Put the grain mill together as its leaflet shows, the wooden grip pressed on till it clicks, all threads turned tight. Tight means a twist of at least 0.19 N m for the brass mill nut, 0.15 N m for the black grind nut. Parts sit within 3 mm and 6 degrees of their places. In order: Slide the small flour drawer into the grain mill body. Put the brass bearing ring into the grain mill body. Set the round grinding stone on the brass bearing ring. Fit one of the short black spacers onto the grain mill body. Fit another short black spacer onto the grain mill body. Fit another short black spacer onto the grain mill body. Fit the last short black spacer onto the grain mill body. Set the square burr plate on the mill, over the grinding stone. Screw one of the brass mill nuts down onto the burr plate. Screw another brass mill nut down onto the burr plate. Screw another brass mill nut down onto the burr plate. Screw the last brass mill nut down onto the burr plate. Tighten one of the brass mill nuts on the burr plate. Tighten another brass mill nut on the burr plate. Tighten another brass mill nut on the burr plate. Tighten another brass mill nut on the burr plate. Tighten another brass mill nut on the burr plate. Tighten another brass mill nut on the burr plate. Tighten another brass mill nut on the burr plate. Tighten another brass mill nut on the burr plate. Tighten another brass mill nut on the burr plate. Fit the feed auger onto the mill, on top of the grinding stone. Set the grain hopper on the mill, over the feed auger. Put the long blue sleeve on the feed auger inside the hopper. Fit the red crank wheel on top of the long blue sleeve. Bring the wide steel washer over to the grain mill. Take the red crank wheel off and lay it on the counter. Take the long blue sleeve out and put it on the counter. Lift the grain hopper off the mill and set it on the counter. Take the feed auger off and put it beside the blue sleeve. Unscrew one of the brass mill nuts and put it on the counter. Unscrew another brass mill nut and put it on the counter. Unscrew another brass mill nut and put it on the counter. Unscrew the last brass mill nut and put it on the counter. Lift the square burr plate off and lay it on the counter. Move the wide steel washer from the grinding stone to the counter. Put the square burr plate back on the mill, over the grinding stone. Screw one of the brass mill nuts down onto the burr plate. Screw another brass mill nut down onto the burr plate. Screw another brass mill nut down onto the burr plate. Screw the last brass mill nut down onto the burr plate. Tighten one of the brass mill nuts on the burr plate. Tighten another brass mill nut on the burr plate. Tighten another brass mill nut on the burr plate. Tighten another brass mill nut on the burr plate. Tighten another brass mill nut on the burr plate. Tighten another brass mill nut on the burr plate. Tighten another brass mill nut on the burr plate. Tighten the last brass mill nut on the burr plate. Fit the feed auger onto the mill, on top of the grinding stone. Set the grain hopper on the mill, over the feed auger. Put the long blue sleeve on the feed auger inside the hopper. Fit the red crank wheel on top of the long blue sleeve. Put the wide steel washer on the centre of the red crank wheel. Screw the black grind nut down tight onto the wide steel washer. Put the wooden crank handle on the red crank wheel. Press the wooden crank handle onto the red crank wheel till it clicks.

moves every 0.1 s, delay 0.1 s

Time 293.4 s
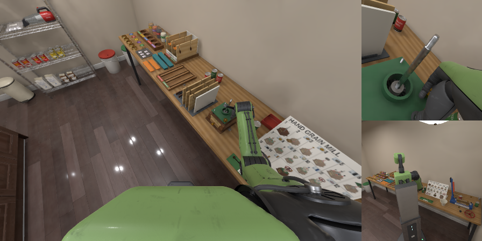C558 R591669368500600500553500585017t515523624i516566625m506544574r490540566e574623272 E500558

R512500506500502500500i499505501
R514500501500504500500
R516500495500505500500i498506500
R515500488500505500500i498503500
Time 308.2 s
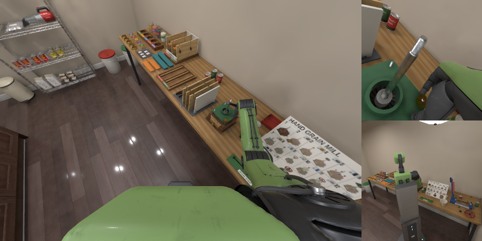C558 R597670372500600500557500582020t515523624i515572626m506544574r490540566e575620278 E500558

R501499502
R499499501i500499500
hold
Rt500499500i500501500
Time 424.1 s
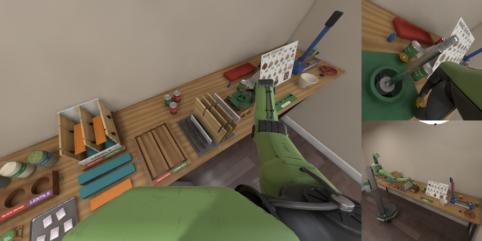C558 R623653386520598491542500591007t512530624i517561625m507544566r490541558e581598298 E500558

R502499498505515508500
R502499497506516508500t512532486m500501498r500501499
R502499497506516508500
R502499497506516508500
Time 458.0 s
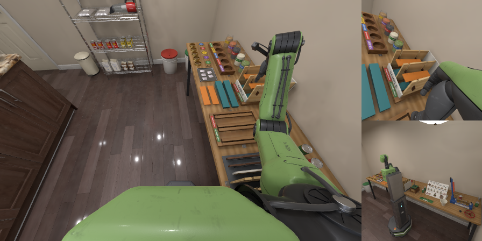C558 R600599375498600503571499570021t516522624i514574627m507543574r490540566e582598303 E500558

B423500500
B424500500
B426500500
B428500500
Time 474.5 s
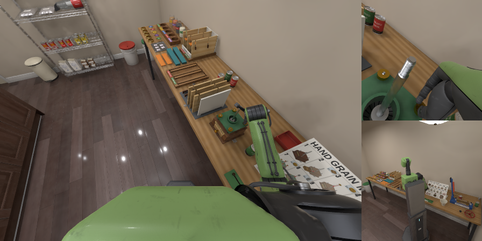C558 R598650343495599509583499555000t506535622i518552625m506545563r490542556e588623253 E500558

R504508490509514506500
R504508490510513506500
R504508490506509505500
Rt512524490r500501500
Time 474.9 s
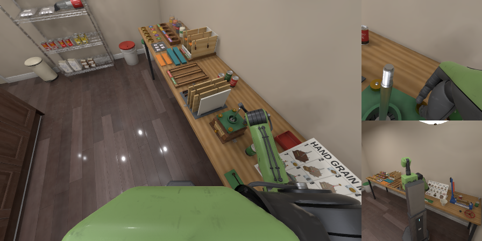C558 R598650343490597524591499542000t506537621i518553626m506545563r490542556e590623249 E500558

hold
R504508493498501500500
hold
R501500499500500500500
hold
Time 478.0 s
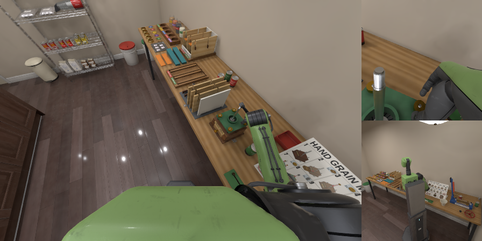C558 R598649342490597524592500538019t515523624i515571625m506544574r490540566e590623249 E500558

R501482500495499497500
R501490500491494496500
R501498499490491495500
R500504499490489495500
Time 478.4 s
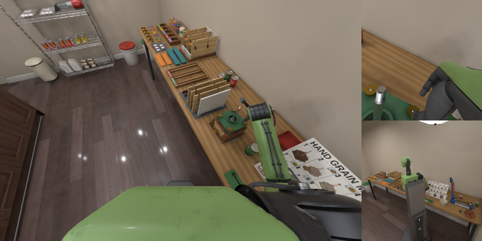C558 R598643342494599516591499542019t515523624i515571625m506544574r490540566e590621253 E500558

R500506499490489496500
R500505499491490496500
R500504499493492497500
R500503500495494498500
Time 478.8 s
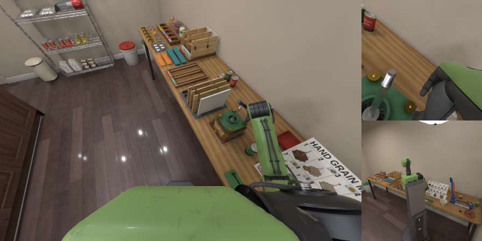C558 R599645340499600501583500555019t515523624i515571625m506544574r490540566e589622256 E500558

R500501500
hold
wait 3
R500500499
hold
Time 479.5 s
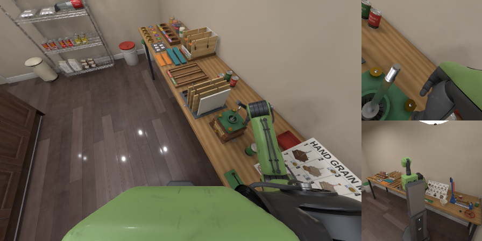C558 R599646340500600498581501558019t515523624i515571625m506544574r490540566e589622257 E500558

hold
hold
R499507502501497500500
R498515504501495500500
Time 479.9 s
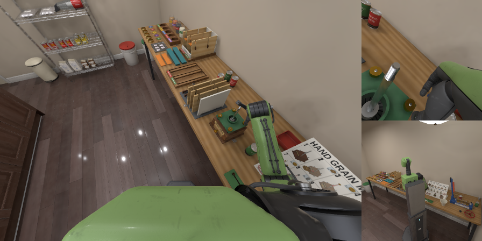C558 R599646340500600499581501558019t515523624i515571625m506544574r490540566e589622256 E500558

R498517504501495500500
R498513503501496500500
R498507501
hold
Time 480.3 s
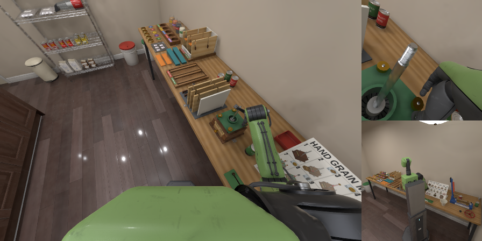C558 R598652342500600500577500564019t515523624i515571625m506544574r490540566e587623254 E500558

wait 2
Rt500505500i500496500
hold
R500500500i500496500
Rt500503500i500496500
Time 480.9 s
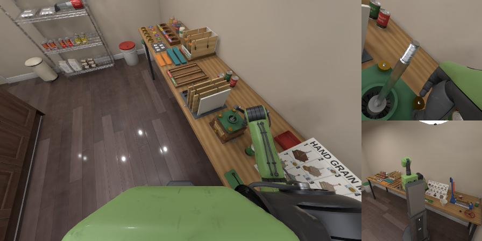C558 R598652342500600500577500564014t515527624i515568625m506544574r490540566e587623254 E500558

Rt500503500i500496500
Rt500503500i500496500
Rt500498500i500495500
Rt500502499i500498499
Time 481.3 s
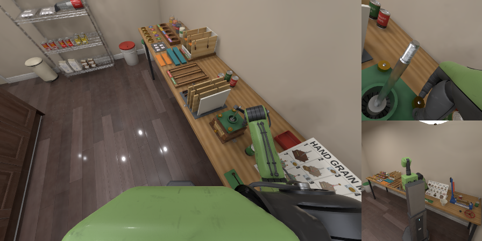C558 R598652342500600500577500564010t515529624i515565626m506544574r490540566e587623254 E500558

Rt501509498i501492498m500500498r500500498
Rt501516496i502486495m500500497r500500497
Rt502517495i503484495m500500497
Rm500500497r500500497
Rt501516495m500500497r500500497
Rm500500497
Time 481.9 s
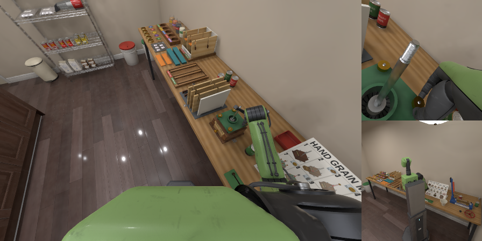C558 R598652342500600500577500564008t516530624i516563625m506544570r490540562e587623254 E500558

Rm500500497r500500497
hold
Rm500500497r500501497
hold
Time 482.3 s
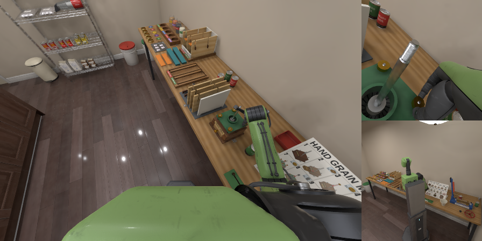C558 R598652341500600500577500564008t515530624i516563625m506544567r490540559e587623254 E500558

Rm500500497
Rr500501499
hold
Rm500501498r500501499
hold
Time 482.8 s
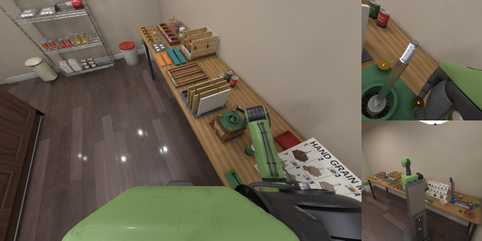C558 R598652342500600500577500564009t515530624i516563625m506545563r490542556e587623254 E500558

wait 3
Rt501509497i501491497m500500501r500500501
Rt500496500i500504500m500500502r500499502
Rt498495500i501505500m500500503r500499503
Rt493498500i506503500
Rt488502500i511498500m500500502r500500502
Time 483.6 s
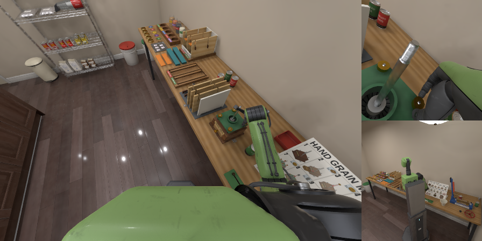C558 R598652342500600500577500564014t514526624i517566625m506545565r490541558e587623254 E500558

Rt486506500i513494500m500499502
Rt491508500i509492500r500500502
Rt500510500i501490499m500500502
Rt510515498i494486496
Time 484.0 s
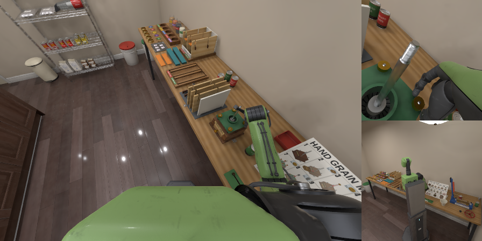C558 R598652342500600500577500564005t500532624i531560625m506544567r490541560e587623254 E500558

Rt514516497i491483494
Rt515510498i493487495r500500501
Ri493487495m500500501
Rt514511497i492487494
Rt514512496i492486493
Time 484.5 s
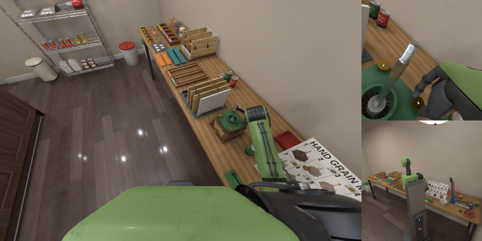C558 R598652342500600500577500564001t505535624i528558625m506545568r490541562e587623254 E500558

Rt515513495
Rt515515495i494485493
R500500499t516516494
hold
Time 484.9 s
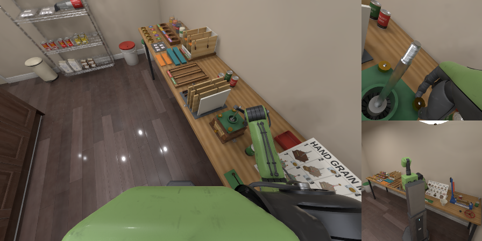C558 R598652342500600500577500564005t505533623i521561625m506545569r490541562e587623254 E500558

hold
Rt511497501i496502500
Rt511495501i496505500
Rt509495500i497505499
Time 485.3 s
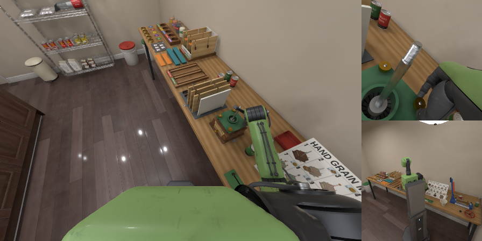C558 R598652342500600500577500564010t511529624i517564626m506545569r490541562e587623254 E500558

Rt498498500i503502500
Rt490501500i510499500
Rt485505500i514495500
Rt487507500i512493500
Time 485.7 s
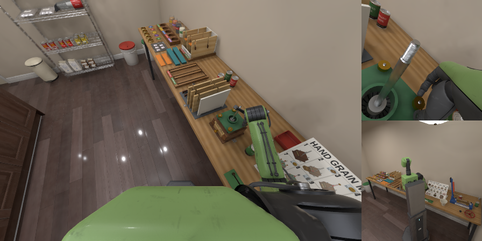C558 R598652342500600500577500564014t509527624i522566625m506545569r490541562e587623254 E500558

Rt495509499i504492499
Rt506513499i496487497
Rt513516497i492483494
Rt515511499i492486496
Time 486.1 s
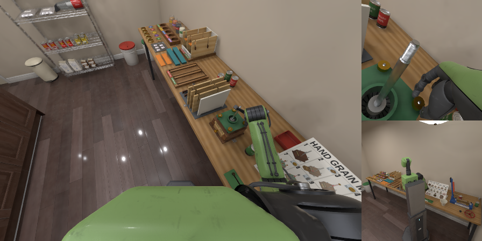C558 R598652342500600500577500564000t503535624i529557625m506545569r490541562e587623254 E500558

Ri492487495
Rt514511497
Rt514513496i494486493
Rt514514495i494485493
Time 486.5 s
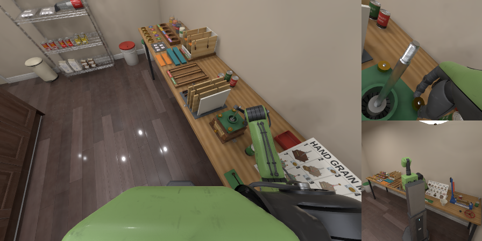C558 R598652342500600500577500564003t506533625i526559626m506545569r490541562e587623254 E500558

Rt514516494i494485493
hold
Rt514517494i496483493
hold
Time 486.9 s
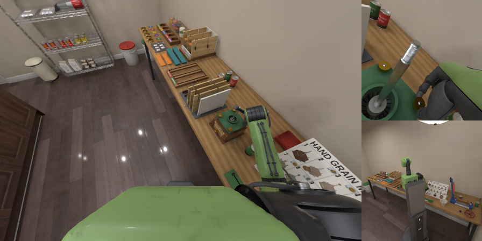C558 R598652342500600500577500564006t507532624i521561625m506545569r490541562e587623254 E500558

Rt510517495i498483494
Rt510510497i499490496
Rt509498500i499501499
Rt507493501i499506500
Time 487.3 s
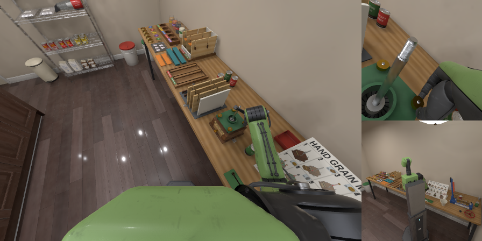C558 R598653342500600500577500564006t510532623i516562625m506545569r490541562e587623254 E500558

hold
Ri500503500
Rt500499500
Ri501500500
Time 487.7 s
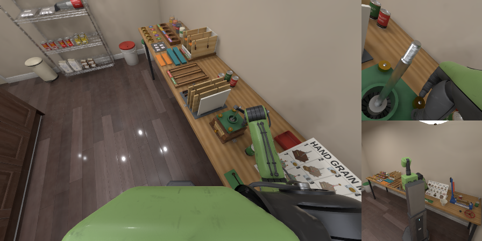C558 R598652342500600500577500564015t517526624i515567625m506545569r490541562e587623254 E500558

Ri499500500
Rt499500500i499500500m500500502r500499503
Ri499501500r500499504
Rt499498500i500503500m500500502
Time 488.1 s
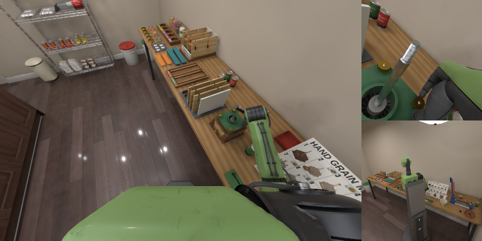C558 R598652342500600500577500564015t516526624i515568625m507544570r490540564e587623254 E500558

Rt499497500i500503500m500500502
R500499500m500500502
R500498500m500500502
R500496500
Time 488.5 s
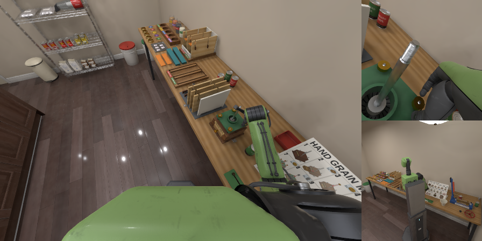C558 R598652342500600500577500564019t515523624i515570625m507544572r490540566e587623254 E500558

R499488500500502500500m500500501
R498478500500504500500m500499501
R487475496500500500500
R471478491499492500500
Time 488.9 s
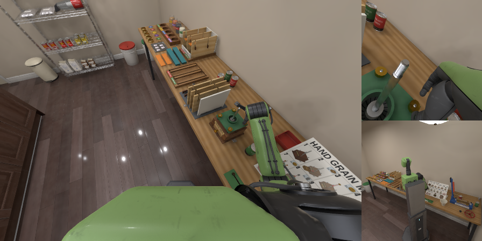C558 R597646342500600500579500561020t515523624i515571625m507544574r490540566e588622256 E500558

R461484485499486500500
R459489483499483500500
R462494483500483500500
R466498484500484500500
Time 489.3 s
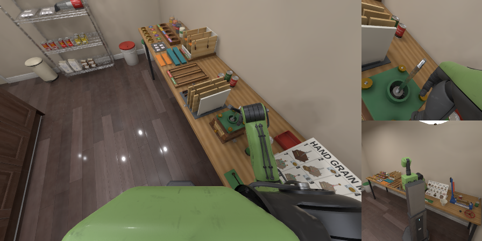C558 R582639335500600499565500576019t515523624i515571625m507543574r490540566e583625254 E500558

R476508488500488500500
R488518494500493501500
R496517499500497501500
hold
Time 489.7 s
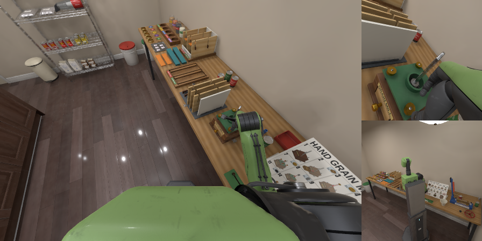C558 R574644331500600500553500585019t515523624i515571625m507543574r490540566e578629247 E500558

R500502500
hold
hold
R500506500500499500500
